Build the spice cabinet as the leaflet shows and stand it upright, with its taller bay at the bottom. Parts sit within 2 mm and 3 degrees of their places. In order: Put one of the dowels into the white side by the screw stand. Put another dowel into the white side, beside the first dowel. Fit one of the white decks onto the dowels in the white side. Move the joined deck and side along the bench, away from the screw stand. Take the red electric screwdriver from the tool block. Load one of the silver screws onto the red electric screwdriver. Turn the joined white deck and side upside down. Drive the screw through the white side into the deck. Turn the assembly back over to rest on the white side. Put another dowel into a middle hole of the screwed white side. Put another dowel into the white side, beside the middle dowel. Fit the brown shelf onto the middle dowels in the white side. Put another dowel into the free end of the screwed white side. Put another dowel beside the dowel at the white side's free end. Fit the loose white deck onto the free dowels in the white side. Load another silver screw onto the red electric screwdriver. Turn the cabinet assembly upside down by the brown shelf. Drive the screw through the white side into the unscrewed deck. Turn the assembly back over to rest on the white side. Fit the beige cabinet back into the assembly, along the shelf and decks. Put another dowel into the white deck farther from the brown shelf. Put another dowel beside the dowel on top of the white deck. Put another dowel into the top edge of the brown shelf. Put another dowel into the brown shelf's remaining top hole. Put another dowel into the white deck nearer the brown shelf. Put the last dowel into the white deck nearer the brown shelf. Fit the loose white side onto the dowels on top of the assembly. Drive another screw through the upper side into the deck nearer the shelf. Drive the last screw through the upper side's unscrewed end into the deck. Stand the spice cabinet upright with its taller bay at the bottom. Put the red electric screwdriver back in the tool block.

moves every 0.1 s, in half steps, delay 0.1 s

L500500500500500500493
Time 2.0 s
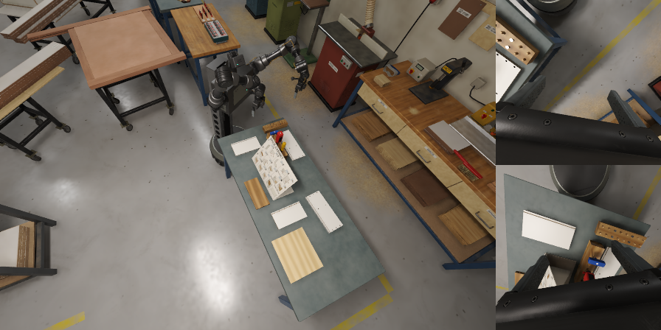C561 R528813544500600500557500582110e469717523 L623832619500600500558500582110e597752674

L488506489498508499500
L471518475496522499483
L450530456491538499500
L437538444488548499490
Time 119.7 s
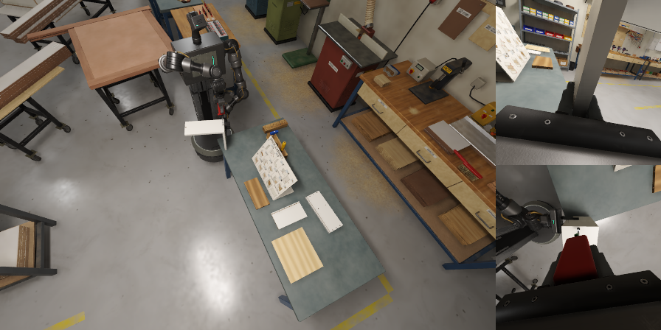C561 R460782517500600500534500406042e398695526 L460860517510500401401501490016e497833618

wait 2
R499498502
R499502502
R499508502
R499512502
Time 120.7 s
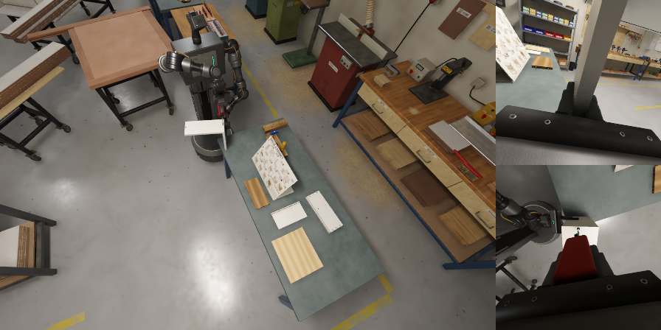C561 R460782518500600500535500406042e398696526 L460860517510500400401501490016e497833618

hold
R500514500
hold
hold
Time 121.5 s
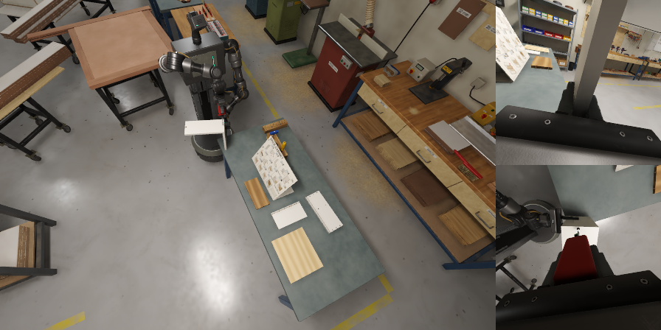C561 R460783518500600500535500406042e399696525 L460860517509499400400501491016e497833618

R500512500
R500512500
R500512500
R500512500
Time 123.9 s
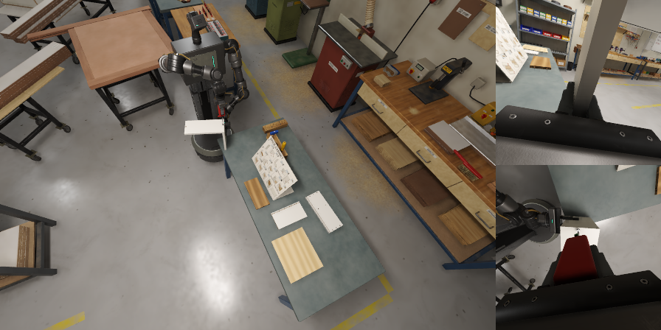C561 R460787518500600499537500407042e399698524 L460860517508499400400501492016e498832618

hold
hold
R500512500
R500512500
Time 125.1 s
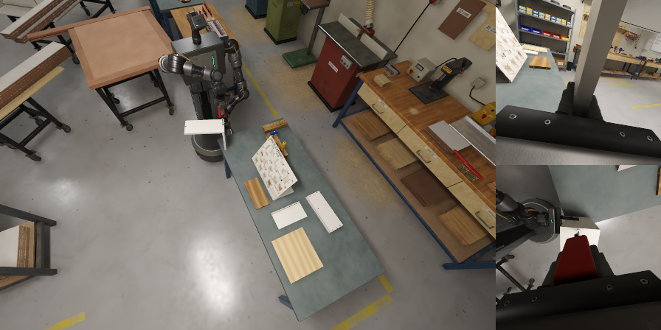C561 R460788518500600499538500407042e400699524 L460860517507499400400501493016e498832618

R498514499
hold
hold
hold
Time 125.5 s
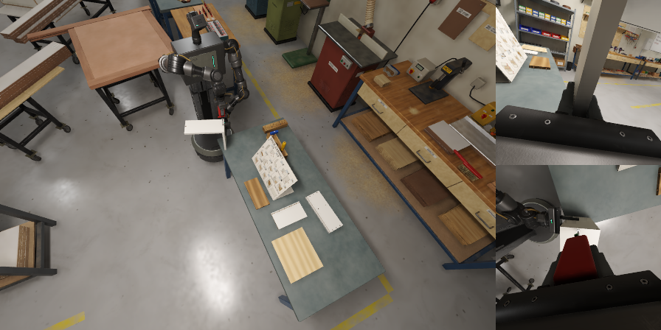C561 R460789518500600499538500407042e400699524 L460860517507499400400501493016e498832618

R500512500
R500514500
hold
R498512499
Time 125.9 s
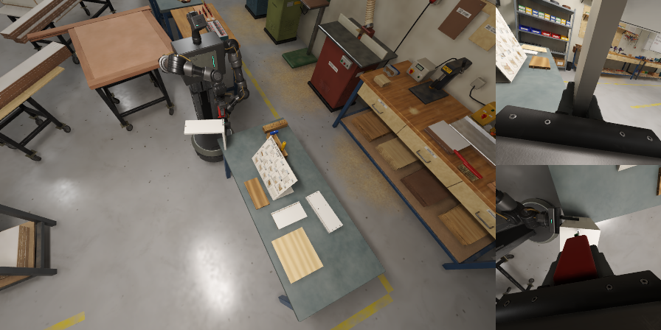C561 R460789518500600499538499407042e400699524 L460860517507499400400501493016e498832618

R498512499
hold
hold
hold
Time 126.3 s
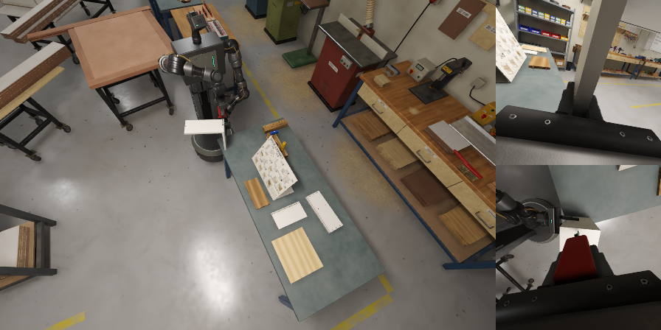C561 R460790518500600499538500408042e400700523 L460860517507499400400501493016e498832618

hold
hold
hold
hold
hold
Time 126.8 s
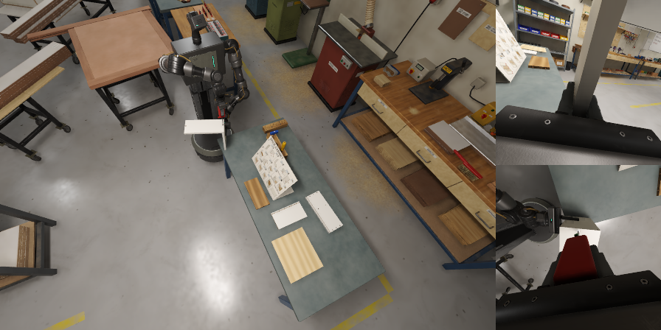C561 R460790518500600499538500408042e400700523 L460860517506499400400501494016e499832618

R500512500
hold
R500514500
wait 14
R498492499
R498472499
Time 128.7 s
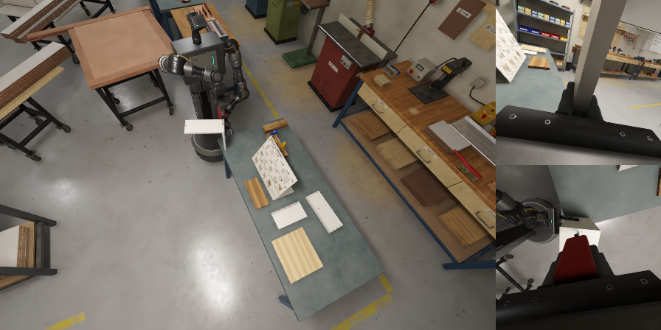C561 R460790518500600499538499408042e400700523 L460860517506499400400500494016e498832618

R498448499
R490430497
R460430483497508500500
R422454471495500504500
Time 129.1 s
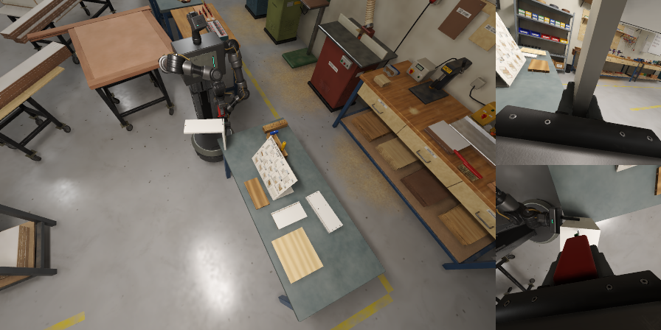C561 R459781516500600500535500406042e395694525 L461860517510499401401501490016e497833618

R392480454494496505500
R380484445495494506500
R375486444496490509500
R372484449496488512500e412476495
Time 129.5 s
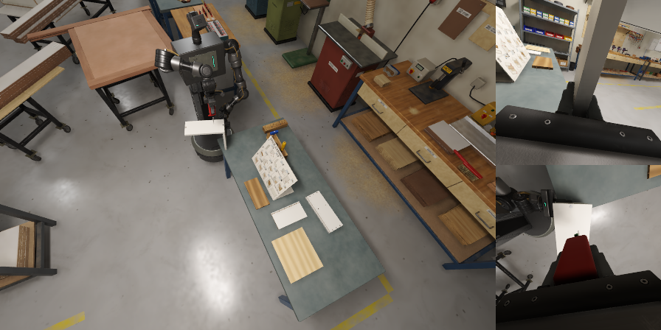C561 R438777507497600496537497407042e377689521 L460860517510500401401501490016e497833618

R374482453497486515500e420476504
R372480452497484515500e424478506
R373482450499486514500e424484506
R374484448500490510500e424490506
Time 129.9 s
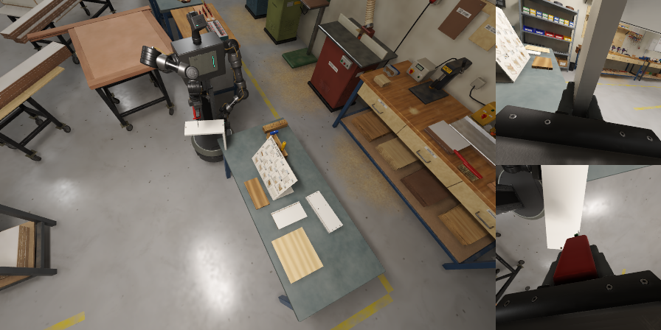C561 R413774497489599493546499411042e362685522 L460860517510499401401501490016e497833618

R376484447504496505500e416498503
R380484445505504496500e407506502
R390486444507514487500
R401488445507522480500
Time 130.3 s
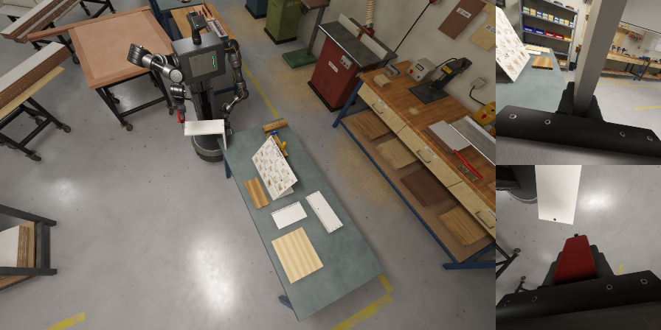C561 R388771486488599496547502412042e343687522 L460860517510499401401501490016e497833618

R423492456507522480500
R446492468503518485500
R473494486500510493500
hold
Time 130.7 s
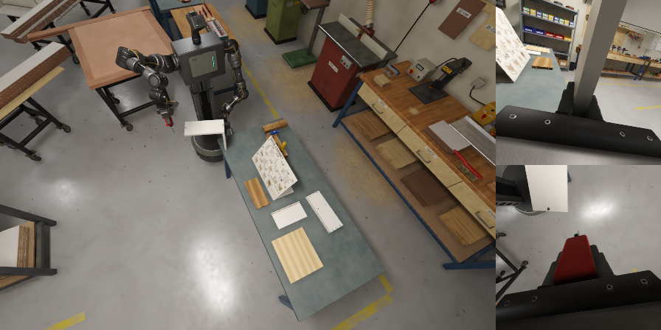C561 R374770478500600501535501406042e330691522 L460860517510500401401502490016e497833618

R503496502500500500500
hold
hold
L498482503500504507500
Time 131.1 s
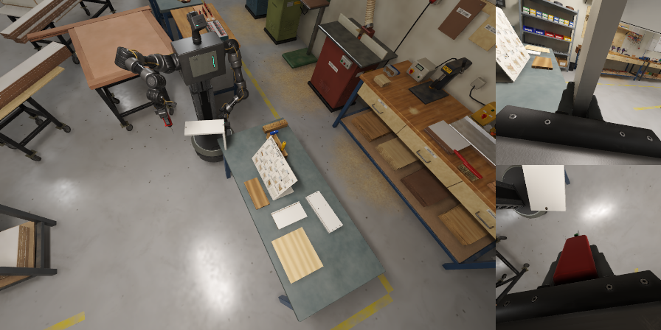C561 R374770478500600501534501406042e330691522 L460860517510499401401501490016e497833618

L498466503497508515500
L500462503492506531500
L502472504491502546500
L500484503491500553500
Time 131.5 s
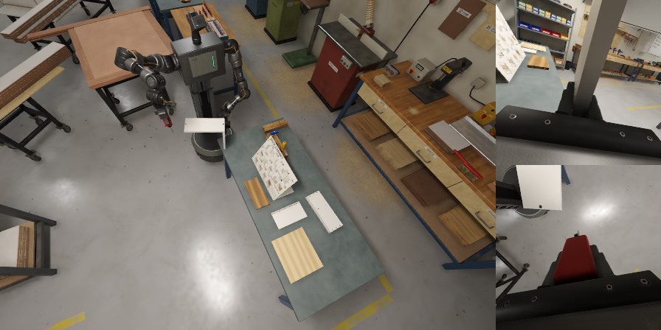C561 R374770477500600501534501406042e330691522 L460855517507499400402483493016e501832619

L499488502491500553500
L499494502491500553500
L500494500494500552500
L499496502494500552500e490506507
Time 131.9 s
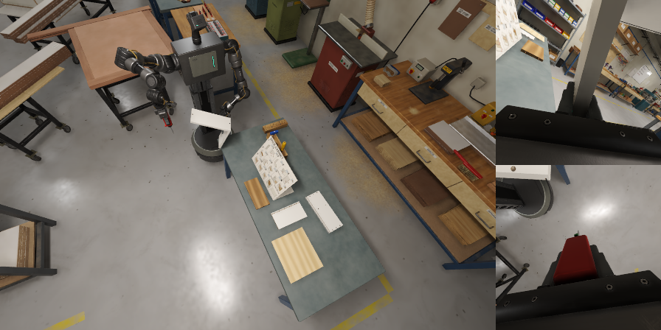C561 R374770477500600501534501406042e330691522 L460854517508497400412453495016e499834622

L500496503492500551500
L500496503492500551500
L500496503494500550500
L500494500494500550500
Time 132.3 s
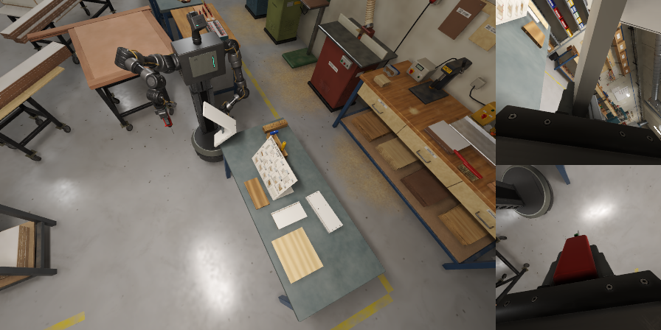C561 R374770477500600501534501406042e330691522 L460854517509496400435424497016e496835624

L499496502491500550500
L500496503491500550500
L500496503494500550500
L500496503495500548500e491504509
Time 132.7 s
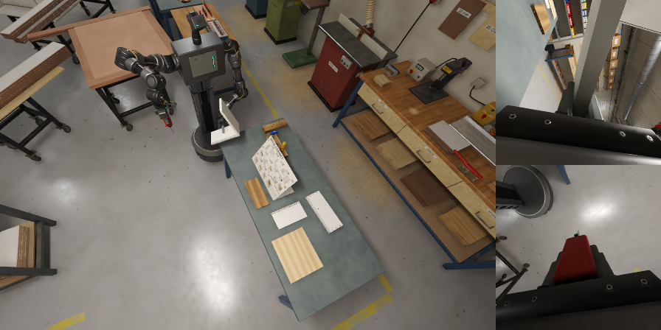C561 R374770477500600501534501406042e330691522 L460854517511496401468405501016e493837628

L500496503493500547500
L499496502492500549500
L499496502493500547500
L502494501492500549500
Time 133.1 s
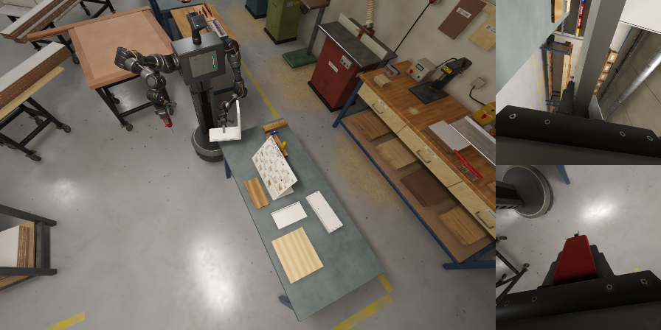C561 R374770477500600501534501406042e330691522 L460854517513497401511401505016e491838630

L500496503491500546500
L500496503491498546500
L499496502493500544500e488504506
L499496502494500545500
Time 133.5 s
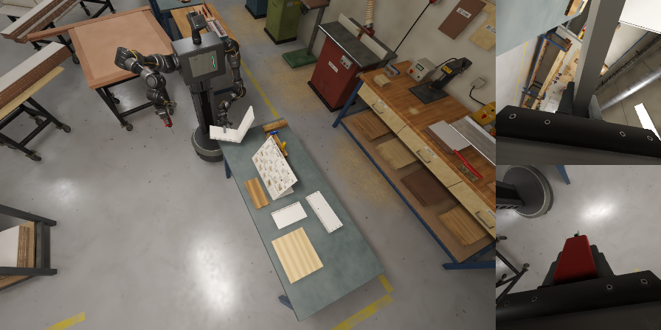C561 R374770477500600501534501406042e330691522 L461854517515497401542410509016e487840633

L502496501493500544500
L500496503493500544500
L500494503493498544500
L499490502493498547500
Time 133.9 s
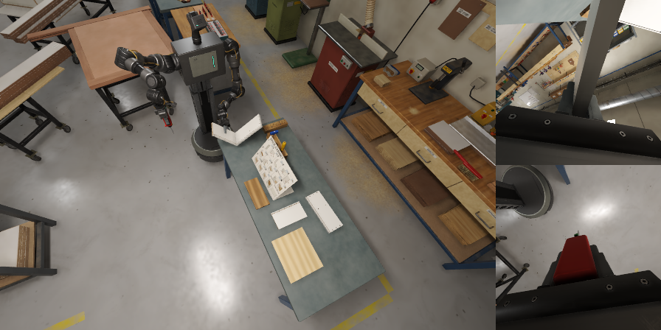C561 R374770477500600501534501406042e330691522 L461854517515499401572432512016e485841635

L499490502493498544500e490504507
L499486502493500544500e495504506
L499486502493500544500e494502508
L500486503491500546500e492502511
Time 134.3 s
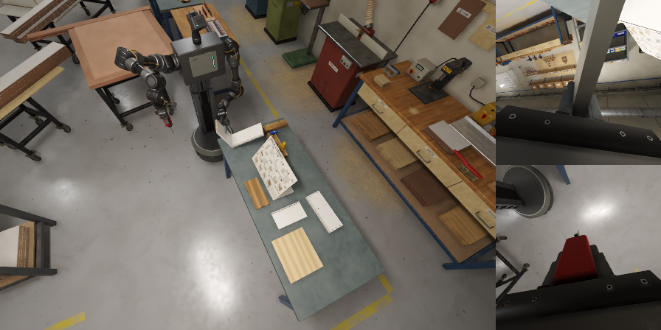C561 R374770477500600501534501406042e330691522 L461853517516501401592463515016e483841637

L500490503493498544500
L500490503494500535500
L500492503496500526500
L500496503497500510500
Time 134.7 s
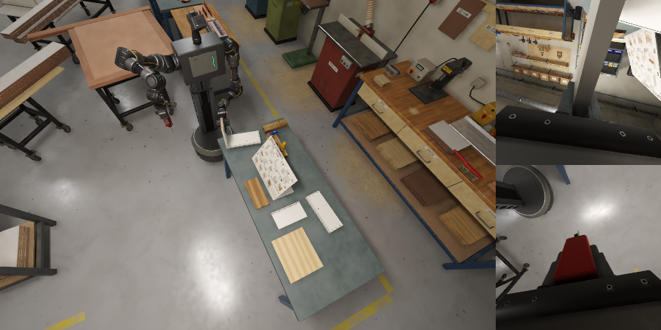C561 R374770477500600501534501406042e330691522 L461851517515502401599498515016e481842639

hold
hold
hold
L499500502
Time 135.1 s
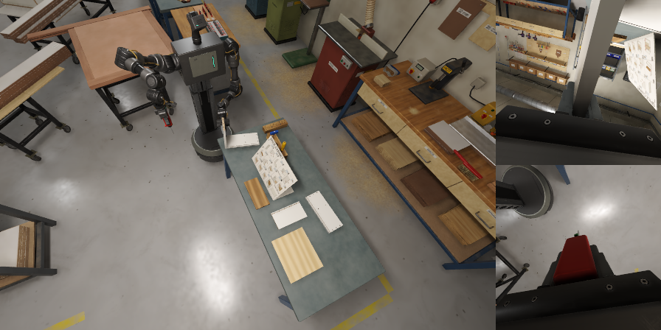C561 R374770477500600501534501406042e330691522 L461851517516503401599500516016e481842640

L499504502497500493500
L499508502
L500508503497500493500
L500508503
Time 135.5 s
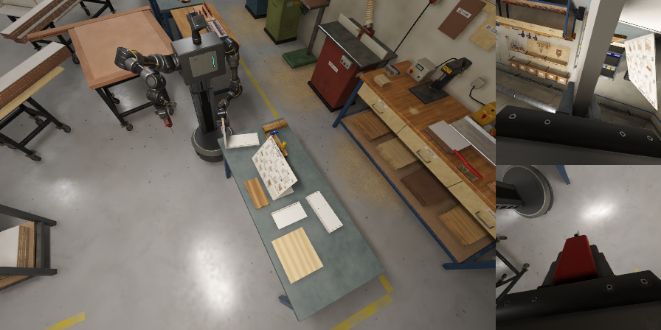C561 R374770477500600501534501406042e330691522 L460853517516502401599499516016e480842639

L502508501
L500508500
L499508502
L499508502
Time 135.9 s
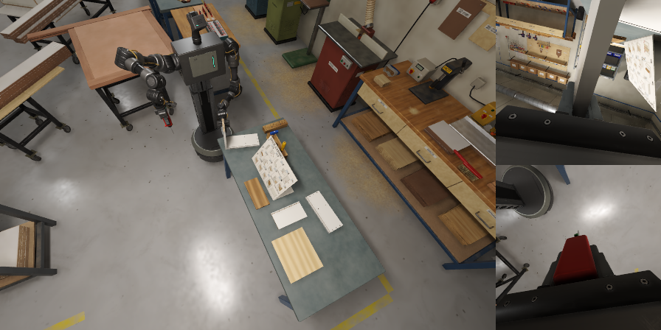C561 R374770477500600501534501406042e330691522 L461856517516501401599499516016e479842639

L499508502
L499508502
L500496503
L500496503
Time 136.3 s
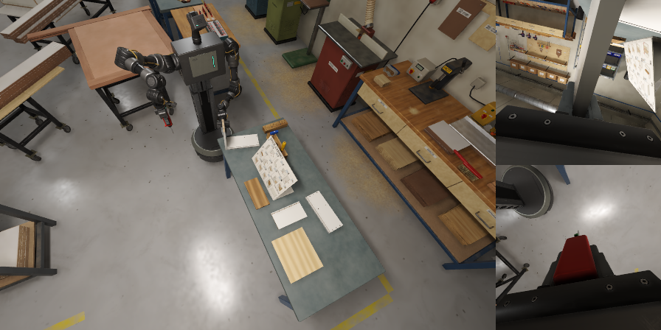C561 R374770478500600501534500406042e330691522 L461857517516501401599498516016e479842639

hold
hold
hold
hold
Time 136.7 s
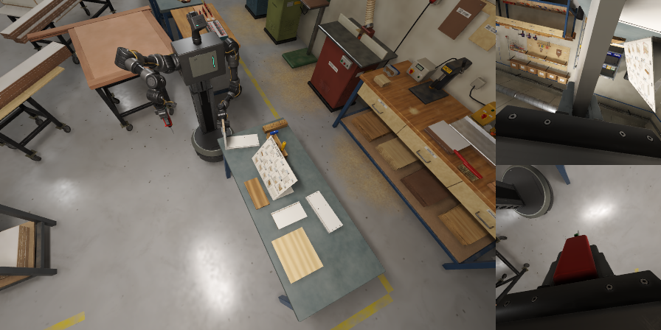C561 R374770477500600501534501406042e330691522 L461857517516501401599498516016e479842639

L499498502500500500524
hold
hold
hold
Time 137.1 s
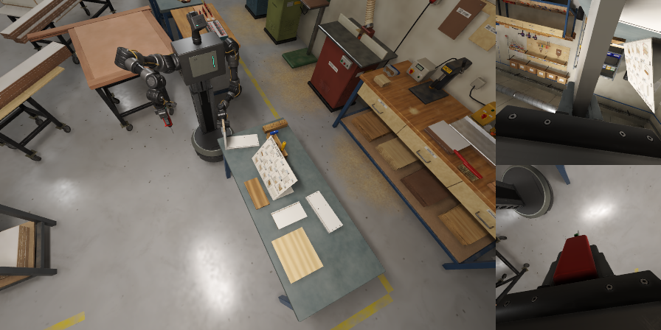C561 R374770478500600501534500406042e330691522 L461856517516501401599499516027e479842639

hold
L502502501
L500502503
L496500526
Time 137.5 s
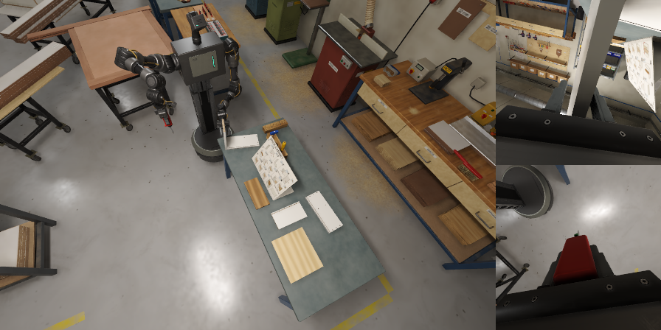C561 R374770478500600501534500406042e330691522 L461857517516501401599499516040e479842639

L490498557
L486500584
L488498595
L490492592500504500500
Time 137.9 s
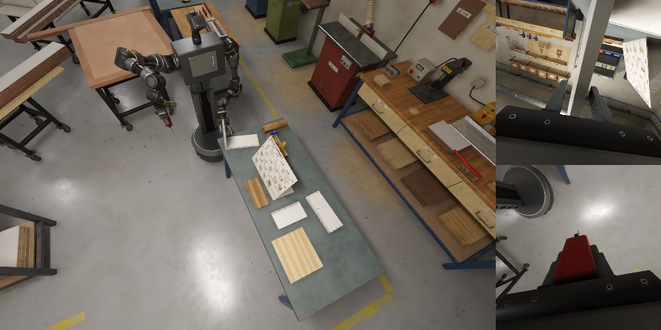C561 R374770478500600501534501406042e330691522 L459857529516501401599498516040e480843651

L499484583502510501500e545494570
L524466549506524505500e605480546
L547448514513542509500
L573444491520550510500
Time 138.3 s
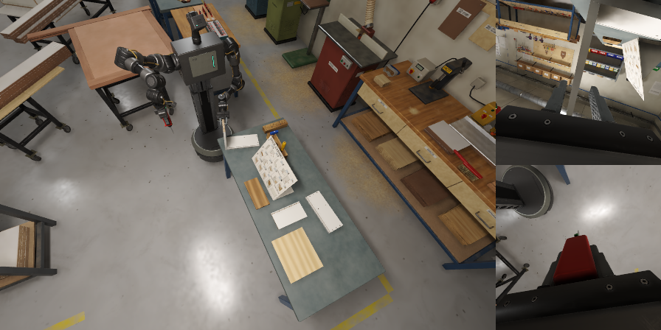C561 R373770478501600501534500406042e330691522 L460852542505505400600500505040e498840661

L585460492530552507493
L599484500539546504500
L610504508549538501486
L623520515555526496500
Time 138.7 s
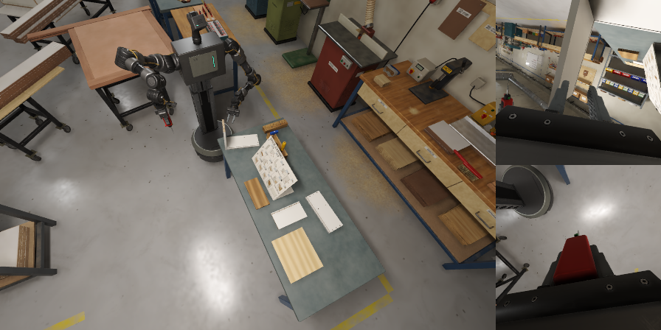C561 R374770478500600501534501406042e330691522 L476846542472525407596508473026e536818657

L632526519556516491493
L637530523555504488500e584388472
L640532525554496487500
L638534528552490486500
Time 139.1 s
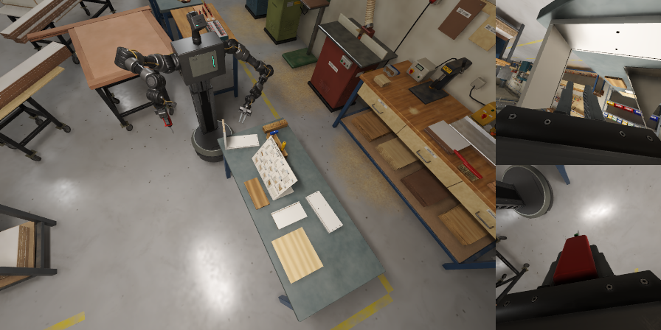C561 R374770478500600501534500406042e330691522 L501851546467557425594513469019e554797653

L638536531551484485500
L633542535547480482500
L632548536544476480500
L626552537539474481500
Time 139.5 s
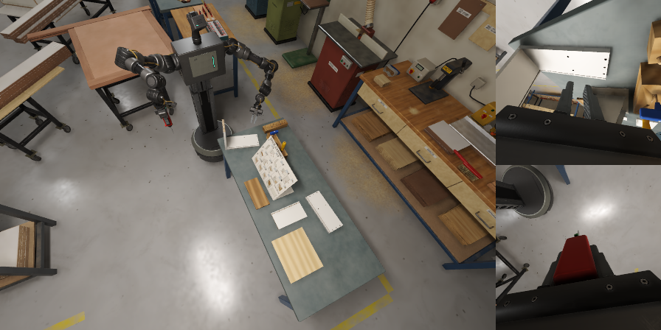C561 R374770478500600501534500406042e330691522 L527859552481582445598511483019e558788648

L616550535536472481500e504484468
L592544530529476484500
L566530521521482488500
L538518513512490494500
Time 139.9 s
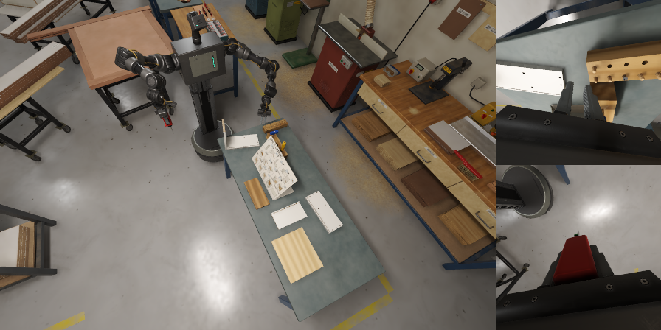C561 R374770478500600501534500406042e330691522 L548868559499593463600502501019e558786643

hold
hold
hold
L500514497
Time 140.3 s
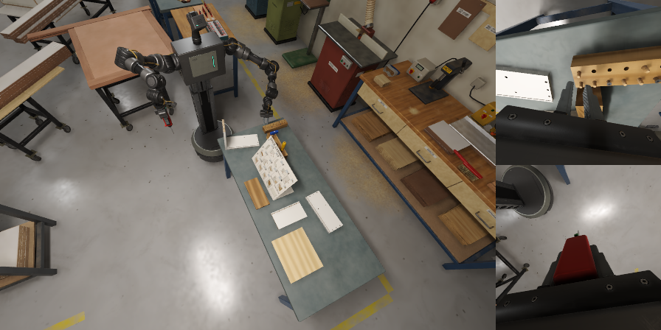C561 R374770478500600501534500406042e330691522 L551869560502594466600500504019e558786642

L498528496
L498536496
L500530497
L498528499
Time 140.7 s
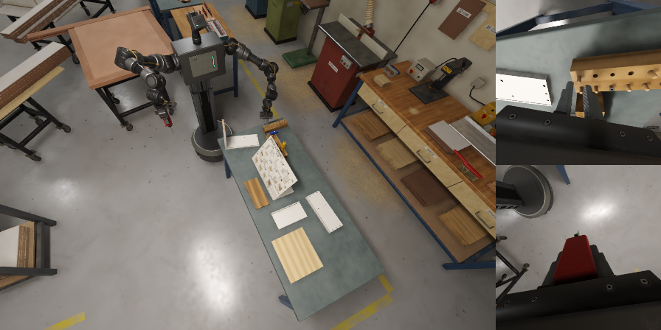C561 R374770478500600501534501406042e330691522 L551876559501594466600500504019e557789641

L499524502
L500514500
hold
L500500500
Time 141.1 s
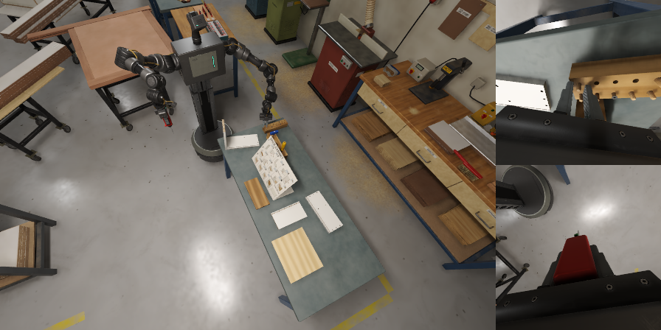C561 R374770478500600501534500406042e330691522 L551879559502594466600500504019e556791640

L500500500500500500481
hold
hold
hold
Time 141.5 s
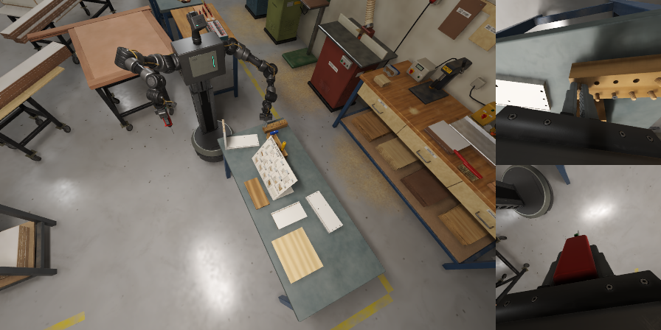C561 R374770478500600501534500406042e330691522 L551879559502594466600500504006e556791640

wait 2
L499474502
L497448500
L487434488499504502500
L469438475500510503500
